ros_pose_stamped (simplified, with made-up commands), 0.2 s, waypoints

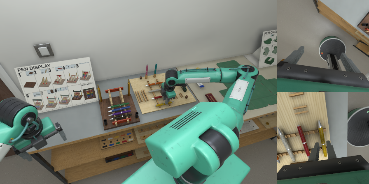R 446 -393 59, 0 0 -100, -93 36 0, 22. L 426 282 331, 0 0 -100, 0 -100 0, 110. Camera 45 200 915, 50 -44 -75, -63 -78 4
right_pose: {position: {x: 0.4461, y: -0.3927, z: 0.0593}, orientation: {x: -0.566, y: 0.824, z: 0.001, w: 0.001}}
right_gripper: {position: 0.0219}
left_pose: {position: {x: 0.4256, y: 0.2817, z: 0.3308}, orientation: {x: -1.000, y: 0.000, z: 0.001, w: 0.001}}
left_gripper: {position: 0.1100}

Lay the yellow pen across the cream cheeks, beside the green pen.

right_pose: {position: {x: 0.4457, y: -0.3941, z: 0.0538}, orientation: {x: -0.561, y: 0.828, z: -0.001, w: 0.000}}
left_pose: {position: {x: 0.4257, y: 0.2818, z: 0.3306}, orientation: {x: -1.000, y: 0.000, z: 0.001, w: 0.000}}
